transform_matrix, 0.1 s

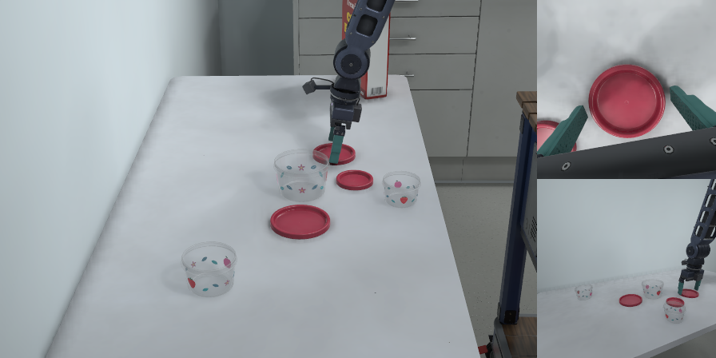R 768 -97 23, 17 0 -98, 0 -100 0, 110. Camera 801 1687 866, 6 -89 -46, -100 -5 -3
matrix: 0.985 0.002 0.175 0.768 0.001 -1.000 0.003 -0.097 0.175 -0.003 -0.985 0.023; gripper: 0.110

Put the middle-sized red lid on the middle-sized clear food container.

matrix: 0.985 0.002 0.175 0.769 0.002 -1.000 0.003 -0.097 0.175 -0.003 -0.985 0.015
